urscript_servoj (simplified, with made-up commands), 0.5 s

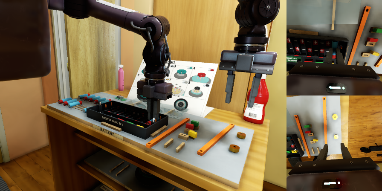R joints 131 57 -138 102 -73 18 129, 473 -351 157, 0 0 -100, 0 -100 0, 40. L joints 93 -9 -110 70 -72 10 171, 461 -103 50, 0 0 -100, 1 -100 0, 10. Torso joints 804. Base. Camera -24 -410 280, 78 57 -26, 59 -80 3
right: servoj([2.2827, 0.9909, -2.4102, 1.7831, -1.2775, 0.3085, 2.2503])
right: rq_move(162)
left: servoj([1.6305, -0.1549, -1.9128, 1.2285, -1.2502, 0.1661, 2.9799])
left: rq_move(231)
set_torso([0.804])
set_base([0.000, 0.000, 0.0000])

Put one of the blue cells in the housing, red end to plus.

right: servoj([2.2719, 0.9801, -2.4109, 1.7640, -1.2716, 0.3157, 2.2427])
left: servoj([1.6063, -0.1782, -1.9551, 1.1859, -1.2128, 0.1751, 2.9672])
left: rq_move(232)
set_base([0.000, 0.000, 0.0004])
